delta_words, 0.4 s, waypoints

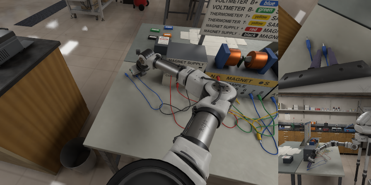R -17 577 660, -25 87 43, 86 -1 52, 22. Base. Head 12 49. Camera 594, 0 75 66, 100 0 0

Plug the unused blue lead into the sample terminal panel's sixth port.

R down 1 close 22 B500500500 E501499
